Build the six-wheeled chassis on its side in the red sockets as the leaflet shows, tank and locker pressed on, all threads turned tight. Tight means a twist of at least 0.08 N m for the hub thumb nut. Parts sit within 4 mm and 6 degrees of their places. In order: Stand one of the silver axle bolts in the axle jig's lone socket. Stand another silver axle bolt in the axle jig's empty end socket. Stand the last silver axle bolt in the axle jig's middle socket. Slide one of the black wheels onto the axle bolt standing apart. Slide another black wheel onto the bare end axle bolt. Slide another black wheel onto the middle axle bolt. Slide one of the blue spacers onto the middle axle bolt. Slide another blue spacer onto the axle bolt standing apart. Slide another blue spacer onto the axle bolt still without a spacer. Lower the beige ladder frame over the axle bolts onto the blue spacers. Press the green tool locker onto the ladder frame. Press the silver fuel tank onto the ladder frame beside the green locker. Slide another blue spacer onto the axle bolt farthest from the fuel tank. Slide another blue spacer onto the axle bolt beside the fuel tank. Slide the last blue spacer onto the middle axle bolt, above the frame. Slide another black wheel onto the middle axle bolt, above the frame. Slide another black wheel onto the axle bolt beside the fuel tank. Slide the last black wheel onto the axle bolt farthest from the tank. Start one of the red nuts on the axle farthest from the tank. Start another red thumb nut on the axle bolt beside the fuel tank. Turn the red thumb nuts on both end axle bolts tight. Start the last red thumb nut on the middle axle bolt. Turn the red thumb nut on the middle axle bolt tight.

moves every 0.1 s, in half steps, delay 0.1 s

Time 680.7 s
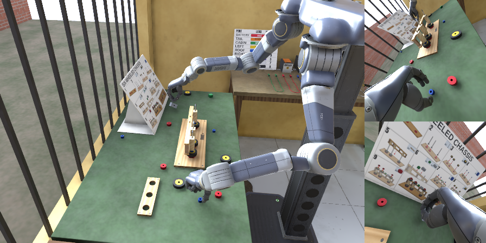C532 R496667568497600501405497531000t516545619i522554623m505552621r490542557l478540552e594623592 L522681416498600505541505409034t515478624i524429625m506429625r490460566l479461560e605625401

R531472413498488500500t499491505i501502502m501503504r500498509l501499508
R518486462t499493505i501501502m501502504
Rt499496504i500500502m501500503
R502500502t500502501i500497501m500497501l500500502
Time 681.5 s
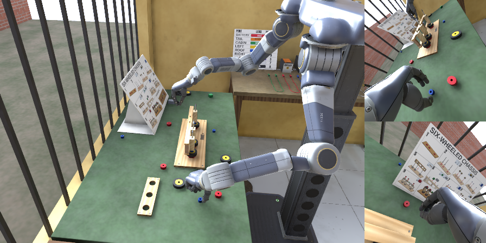C532 R501661550497600501403497523000t515542624i524551625m506551625r490540566l479539559e592624589 L522681416498600505541505409034t515478624i524429625m506429625r490460566l479461560e605625401

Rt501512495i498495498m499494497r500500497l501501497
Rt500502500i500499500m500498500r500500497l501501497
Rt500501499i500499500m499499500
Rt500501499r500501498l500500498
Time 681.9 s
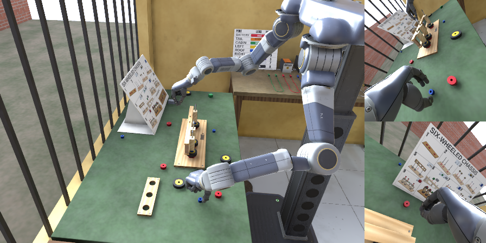C532 R501661550497600500403497523000t515544624i523552625m506550625r490540561l479540555e592624589 L522681416498600505541505409034t515478624i524429625m506429625r490460566l479461560e605625401

Rl500501499
R512502515500496500500t500499500i500502500m500503500r500501500
R526506537500492500500t500487501i501511501m501515501r500500502l500500502
R544510563500486500500t500477501i502524502m500523501e572508525
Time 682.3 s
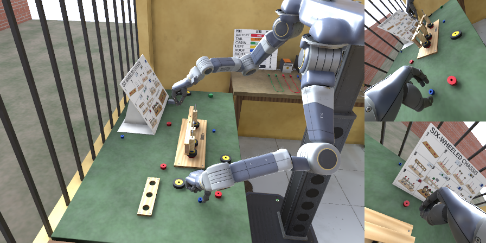C532 R502661552497600501402497522000t515542624i524552625m506550625r490541560l479541554e594624590 L522681416498600505541505409034t515478624i524429625m506429625r490460566l479461560e605625401

R559514589500478500500t500477500i500523500m500519500r500500502l501498504e595504534
R566518601500476500500t500486500i499513499m500513500r500500502e605494537
R568520603500476500500m500506499r500500502l500499503e600480540
R570520606500474500500r500500502e592464544
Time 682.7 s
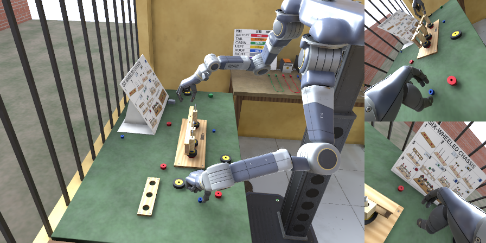C532 R513665569497600500400497508041t515519624i524576626m506574626r490541563l479539558e613625596 L522681416498600505541505409034t515478624i524429625m506429625r490460566l479461560e605625401

R570520606500474498500r500500502e582452547
R570518606500476498500r500500502e570444543
R570518604500476498500
R568520603500474500500
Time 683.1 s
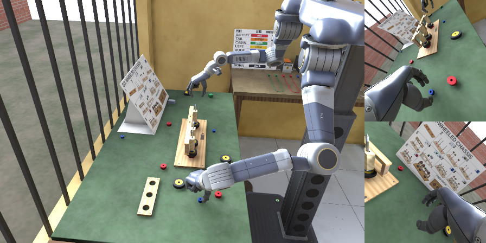C532 R528669592497600500401497488045t515517625i524576626m506576625r490540565l479539559e633615606 L522681416498600505541505409034t515478624i524429625m506429625r490460566l479461560e605625401

R568520603500474500500
R566518599500476500500
R563518593498476500500
R547524567500482500500
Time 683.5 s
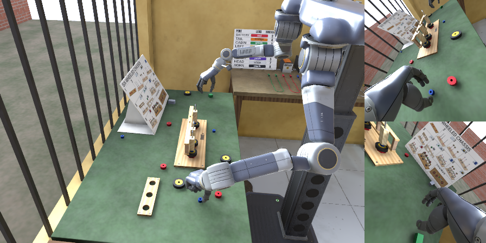C532 R543674615497600499405497470045t515517625i524576626m506577625r490540566l479539559e642608609 L522681417498600505541505409034t515478624i524429625m506429625r490460566l479461560e605625401

R525534535500490500500
R509528513
R504514502
R502504500
